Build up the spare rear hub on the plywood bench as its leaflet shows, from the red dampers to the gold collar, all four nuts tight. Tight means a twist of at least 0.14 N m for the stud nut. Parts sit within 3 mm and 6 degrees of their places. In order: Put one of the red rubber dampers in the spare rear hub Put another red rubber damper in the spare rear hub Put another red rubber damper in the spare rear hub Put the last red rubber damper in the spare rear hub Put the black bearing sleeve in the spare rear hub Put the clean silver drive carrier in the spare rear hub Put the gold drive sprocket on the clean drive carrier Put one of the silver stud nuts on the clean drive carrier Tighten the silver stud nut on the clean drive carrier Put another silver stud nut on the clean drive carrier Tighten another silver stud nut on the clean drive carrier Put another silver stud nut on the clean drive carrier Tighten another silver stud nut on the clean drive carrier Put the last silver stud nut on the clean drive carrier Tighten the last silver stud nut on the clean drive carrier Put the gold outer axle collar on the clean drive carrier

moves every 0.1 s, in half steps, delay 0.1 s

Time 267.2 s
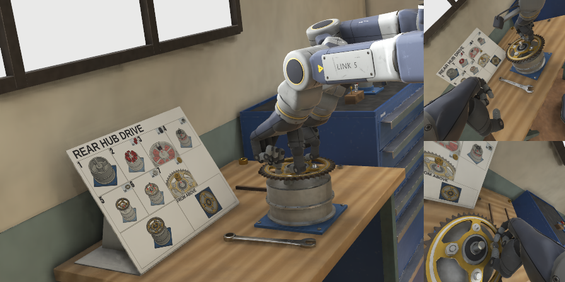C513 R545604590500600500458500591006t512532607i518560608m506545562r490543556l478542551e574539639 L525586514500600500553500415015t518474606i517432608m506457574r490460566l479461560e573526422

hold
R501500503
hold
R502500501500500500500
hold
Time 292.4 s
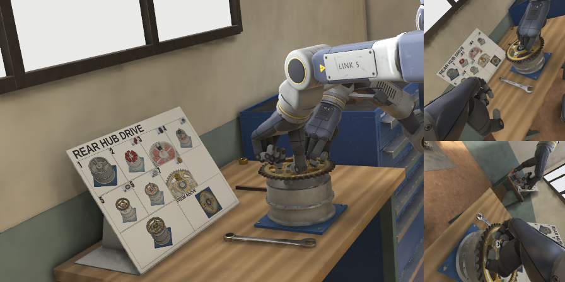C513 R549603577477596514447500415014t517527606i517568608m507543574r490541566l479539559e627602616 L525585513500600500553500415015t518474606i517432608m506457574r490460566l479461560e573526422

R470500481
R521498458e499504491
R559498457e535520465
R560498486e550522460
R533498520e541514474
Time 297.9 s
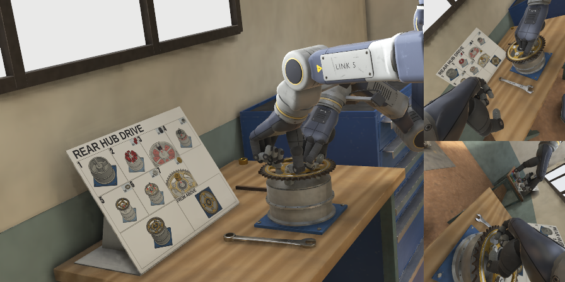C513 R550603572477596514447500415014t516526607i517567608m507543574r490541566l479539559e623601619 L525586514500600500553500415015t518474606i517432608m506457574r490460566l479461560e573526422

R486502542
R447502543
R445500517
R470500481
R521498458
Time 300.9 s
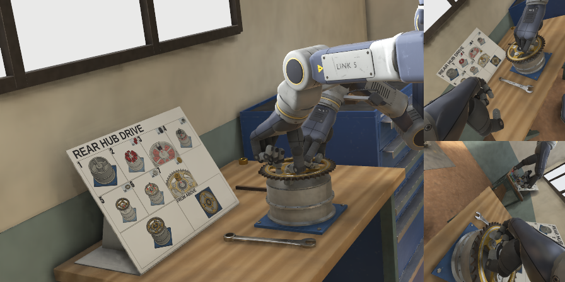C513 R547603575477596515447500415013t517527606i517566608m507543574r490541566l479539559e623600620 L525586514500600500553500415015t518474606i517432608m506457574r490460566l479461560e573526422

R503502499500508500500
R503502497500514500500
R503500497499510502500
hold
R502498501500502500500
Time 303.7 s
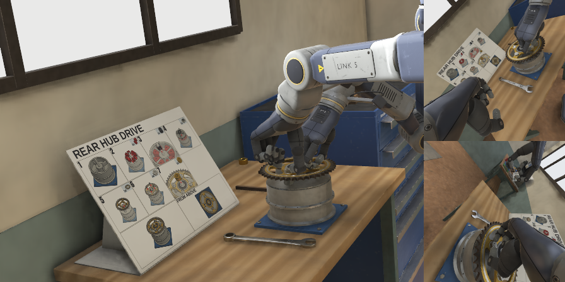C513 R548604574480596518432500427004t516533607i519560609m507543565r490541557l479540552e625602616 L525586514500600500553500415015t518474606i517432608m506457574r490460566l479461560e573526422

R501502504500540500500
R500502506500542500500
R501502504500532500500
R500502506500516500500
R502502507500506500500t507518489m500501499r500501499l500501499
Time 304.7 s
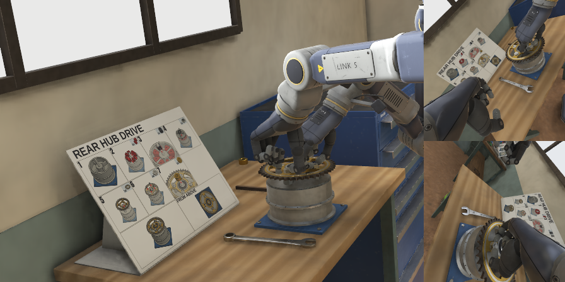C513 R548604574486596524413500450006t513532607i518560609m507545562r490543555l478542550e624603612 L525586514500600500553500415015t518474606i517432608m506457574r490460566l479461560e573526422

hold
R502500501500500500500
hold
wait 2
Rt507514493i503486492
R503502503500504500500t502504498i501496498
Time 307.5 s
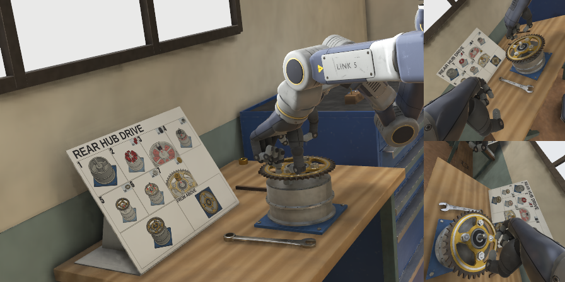C513 R539592590492597521406500465015t517526607i517568608m507544574r490540566l479539560e610596622 L525586514500600500553500415015t518474606i517432608m506457574r490460566l479461560e573526422

R434528613488534498500e500488523
R431536610489532501500
R428542606489532501500
R424548599489532501500
R418554591490532503500
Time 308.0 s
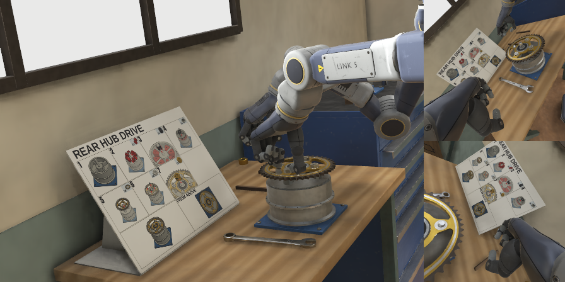C513 R520600620500599510400501496015t517526607i517568608m507544574r490540566l479539560e609593628 L525586514500600500553500415015t518474606i517432608m506457574r490460566l479461560e573526422

R416560579490530503500
R413564557492526504500
R417562533494522504500
R434550509499514504500
R453534495501508503500
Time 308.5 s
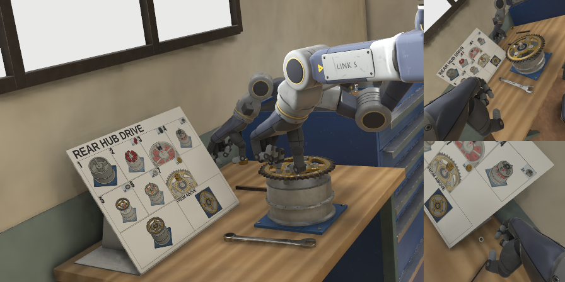C513 R497616638501600500402501522015t517526607i517568608m507544574r490540566l479539560e597586629 L525586514500600500553500415015t518474606i517432608m506457574r490460566l479461560e573526422

R477518492501504503500e484490499
hold
hold
hold
R503516499489488502500
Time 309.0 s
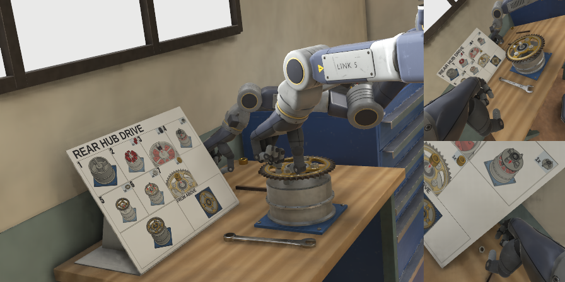C513 R490621637500600500403500526015t517526607i517568608m507544574r490540566l479539560e593584629 L525586514500600500553500415015t518474606i517432608m506457574r490460566l479461560e573526422

R500532500477476505500
R501544503473472506500
R501548503473474504500
R502546501482482502500
R502538501490492503500
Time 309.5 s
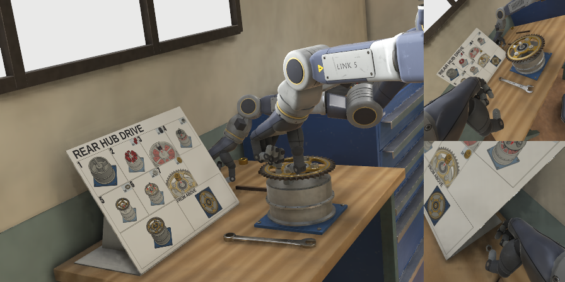C513 R490630636499598481400501507015t517526607i517568608m507544574r490540566l479539560e592583629 L525586514500600500553500415015t518474606i517432608m506457574r490460566l479461560e573526422

R503528499
R503518499
hold
hold
hold
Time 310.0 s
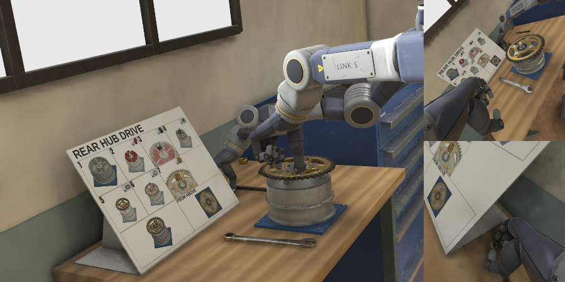C513 R490637636499597477400500503015t517526607i517568608m507544574r490540566l479539560e591583628 L525586514500600500553500415015t518474606i517432608m506457574r490460566l479461560e573526422

hold
hold
R504498501
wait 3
Rt501505500i501495500
hold
Ri500495500
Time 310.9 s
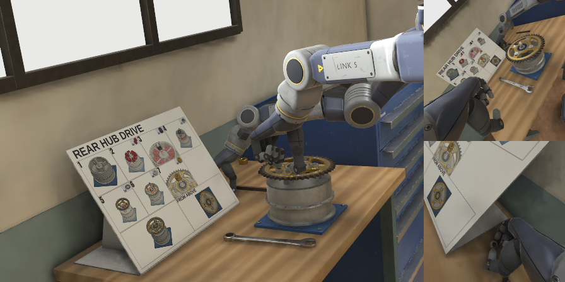C513 R490637636499597477400500503012t517528607i518566608m507544574r490540566l479539560e591583628 L525586514500600500553500415015t518474606i517432608m506457574r490460566l479461560e573526422

Ri500495500
Rt500501500i500495500
Rt500502500i501495500
Rt500499499i500499499
R503500499t500502498i500498498m500500498r500501498l500500498
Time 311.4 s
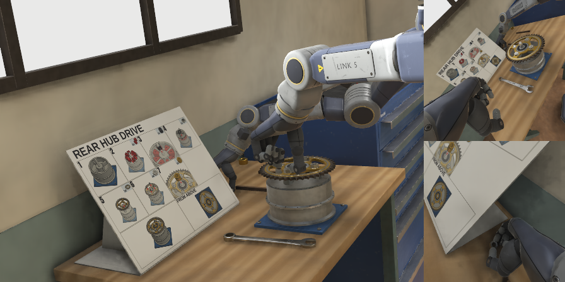C513 R490637636499597477400500503006t518531607i518560608m507544574r490540566l479539560e591583628 L525586514500600500553500415015t518474606i517432608m506457574r490460566l479461560e573526422

Rt501504497i501496497m500500497r500500497
Rm500500497r500500497l501500497
Rt500505499i501494498m500500497r500500497
Rm500500497r500500497l501501497
Rm500500497r500500497
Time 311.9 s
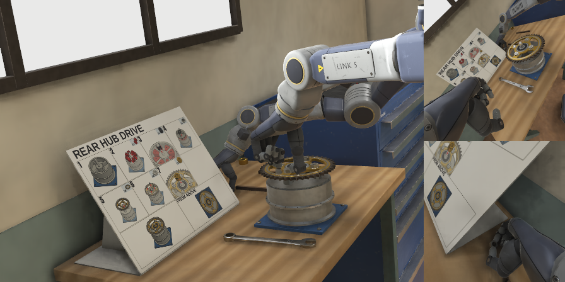C513 R490637636499597477400500503005t518532606i518560608m507544570r490540562l479539556e591583628 L525586514500600500553500415015t518474606i517432608m506457574r490460566l479461560e573526422

Rt500504498m500500497r500500497l500500498
Rm500500497r500500497l500500498
hold
Rm500500497r500501498l500501498
R502494501
R502488501
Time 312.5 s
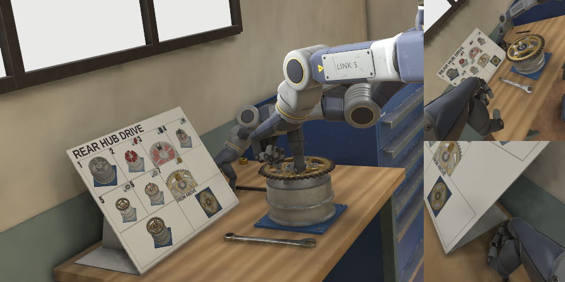C513 R490637636499597477400500503005t518532606i518560608m507544565r490540558l479540553e591583628 L525586514500600500553500415015t518474606i517432608m506457574r490460566l479461560e573526422

R508476503500498500500m500501498r500501499l500501499
R515462505500496500500
R532450505500488500500
R552440501500476500500i501494497r499501499
R567434485500458500500
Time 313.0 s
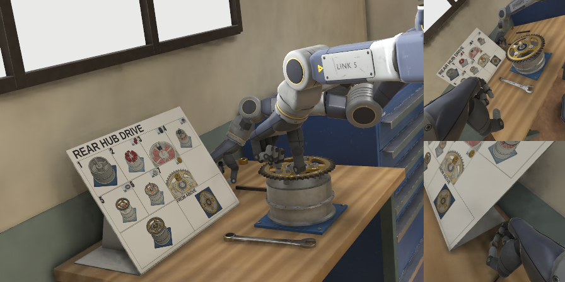C513 R493629637500598478400500499006t518532606i518560608m507545562r490541557l478541551e594584630 L525586514500600500553500415015t518474606i517432608m506457574r490460566l479461560e573526422

R572428461498438499500
R571428440498424499500
R564430425498418499500
R555436413499414497500e470468513
R549440407501412498500e458462507
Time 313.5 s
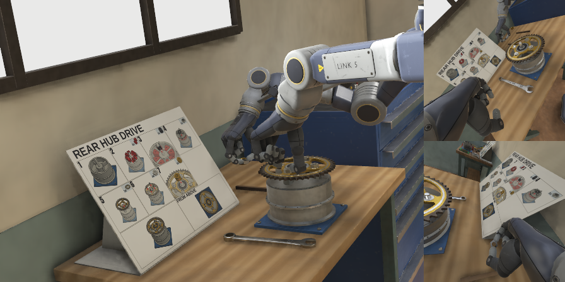C513 R512611626511598481417499445006t518532606i518560608m507545562r490542556l478541551e597583634 L525586514500600500553500415015t518474606i517432608m506457574r490460566l479461560e573526422

R546446404499414497500
R545452399498414499500
R541462398498414499500e447462482
R536474400499418497500e449446493
R530490417499432497500e456446498
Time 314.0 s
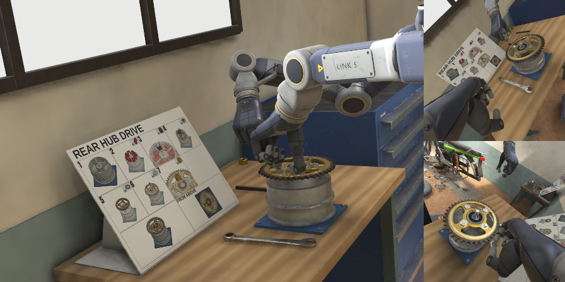C513 R524598600521598497483500402006t518532606i518560608m507545562r490542556l478541551e586574633 L525586514500600500553500415015t518474606i517432608m506457574r490460566l479461560e573526422

R522504442498452499500e468464493
R514508465498472499500e481480494
R507504485
R503502499498498499500
R502500501
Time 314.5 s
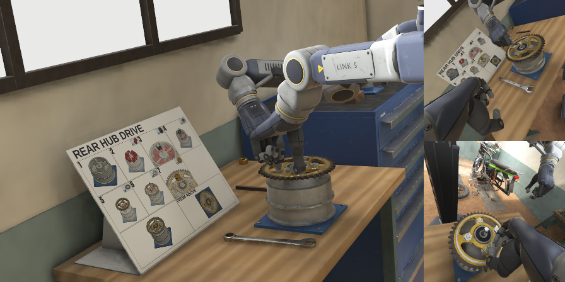C513 R529598586522597505522500402006t518532606i518560608m507545562r490542556l478541551e579566632 L525586514500600500553500415015t518474606i517432608m506457574r490460566l479461560e573526422

hold
hold
R503500503e501494504
R504506506e501492509
R504512506e503494510
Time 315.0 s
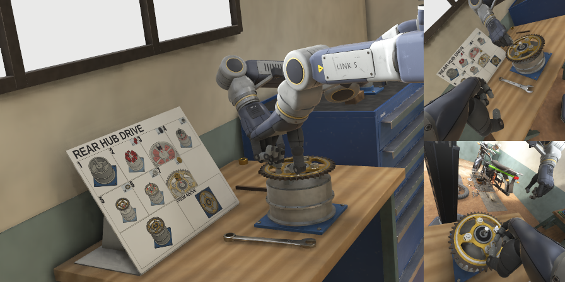C513 R529598587522597505522500402006t518532606i518560608m507545562r490542556l478541551e579565632 L525586514500600500553500415015t518474606i517432608m506457574r490460566l479461560e573526422

R503516503e502498505
R502518501e502500501
R503516499e501504496
R502510501
R502506501500514500500
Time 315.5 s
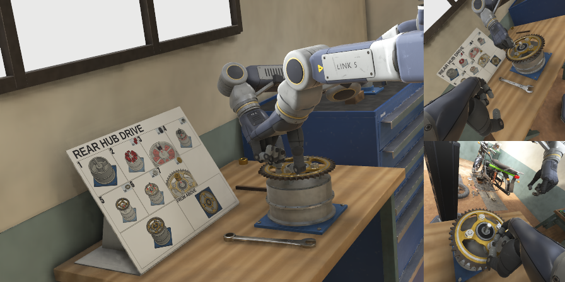C513 R529603587522597505522500402006t518532607i518560608m507545562r490542556l478541551e580565633 L525586514500600500553500415015t518474606i517432608m506457574r490460566l479461560e573526422

R503502503500538500500
R503502503499554502500
R503502503500560500500
R503502503500560500500e554532522
R503502503500560500500e553538512
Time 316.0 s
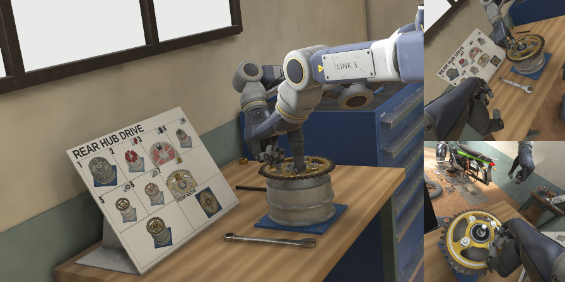C513 R529603587522597495481500402006t518532606i518560608m507545562r490542556l478541551e588572637 L525586514500600500553500415015t518474606i517432608m506457574r490460566l479461560e573526422

R503502503500560500500
R503500503500562500500
R503500503500562500500
R503502503500560500500
R503500503500546500500
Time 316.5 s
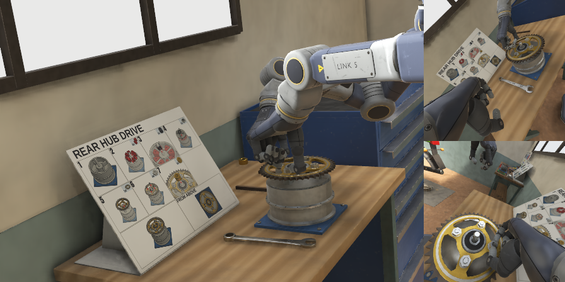C513 R529603588516597484431500428006t518532606i518560608m507545562r490542556l478541551e603582639 L525586514500600500553500415015t518474606i517432608m506457574r490460566l479461560e573526422

R502500501500522500500
R502500501
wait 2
Rt500502499i501497498
Rt499500500i500499500
Rt500498500i500502500
Rt500497500i499503500
